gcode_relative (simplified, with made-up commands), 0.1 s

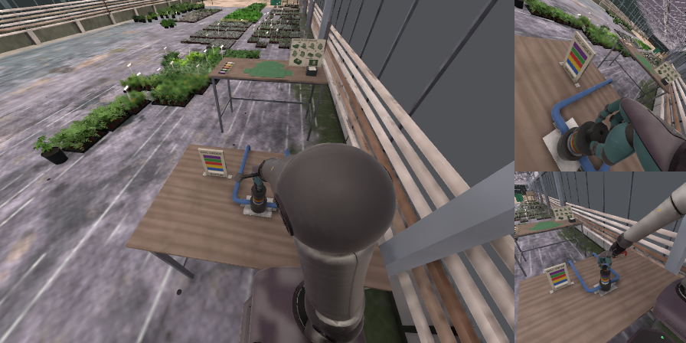R 463 196 190, -1 1 -100, 94 33 -1, 18, tips 13 24 124, 21 69 126, 7 45 63, -10 43 56, -22 42 51. Base. Camera 20 163 778, 66 5 -75, 8 -100 0

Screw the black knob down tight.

G91 G1 X-0.5 Y0.6 Z0.4 A0.0 B-0.1 C-3.1 S3.0
M100 (thumb) 1.4 -0.2 -0.4
